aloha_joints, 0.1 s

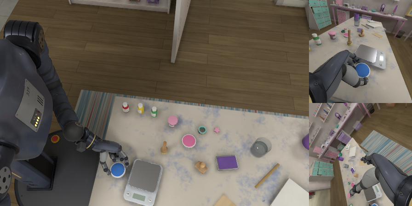R joints 0 51 43 135 -104 85 -75, 436 -340 374, 53 79 -30, 66 -62 -43, 96, tips 15 -12 123, 21 106 124, 4 106 125, -13 107 122, -28 104 102. L joints -8 9 -59 121 -34 -65 96, 339 -97 37, 24 -65 -72, -94 -35 0, 35, tips 16 -12 124, 15 -80 125, 6 -44 65, -10 -41 58, -21 -40 53. Torso joints 540. Camera 473 -380 1038, 1 50 -87, 100 -2 0
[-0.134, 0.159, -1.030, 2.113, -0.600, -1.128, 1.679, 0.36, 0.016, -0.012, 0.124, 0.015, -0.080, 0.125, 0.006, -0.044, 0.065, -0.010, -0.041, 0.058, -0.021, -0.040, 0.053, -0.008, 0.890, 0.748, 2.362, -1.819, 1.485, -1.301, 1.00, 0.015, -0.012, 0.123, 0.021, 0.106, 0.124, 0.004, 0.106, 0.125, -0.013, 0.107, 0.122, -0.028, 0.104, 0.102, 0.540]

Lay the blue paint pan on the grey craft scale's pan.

[-0.020, 0.120, -0.994, 2.123, -0.459, -1.197, 1.588, 0.21, 0.016, -0.027, 0.122, 0.017, -0.065, 0.123, 0.006, -0.044, 0.064, -0.010, -0.041, 0.058, -0.021, -0.040, 0.052, -0.006, 0.892, 0.746, 2.361, -1.819, 1.484, -1.300, 1.00, 0.015, -0.012, 0.123, 0.021, 0.106, 0.124, 0.004, 0.106, 0.125, -0.013, 0.107, 0.122, -0.028, 0.104, 0.102, 0.540]
